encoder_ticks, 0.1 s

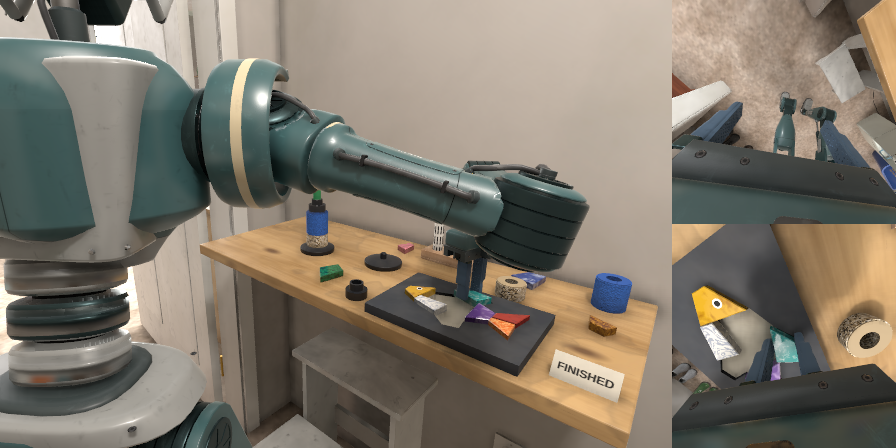R joints 119 117 -122 111 -104 90 138, 240 -548 35, -1 0 -100, 63 -77 0, 30. L joints 109 61 -98 130 -78 91 -109, 340 220 172, 0 0 -100, 4 -100 0, 110. Torso joints 408. Base. Camera -443 -354 357, 96 8 -28, 9 -100 1
3398,3385,664,3308,863,3069,3613,30,3283,2741,931,3523,1160,3081,803,110,408,0,0,2048

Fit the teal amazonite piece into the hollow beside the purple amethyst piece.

3397,3383,663,3301,863,3065,3608,22,3283,2741,931,3523,1160,3081,803,110,408,0,0,2048
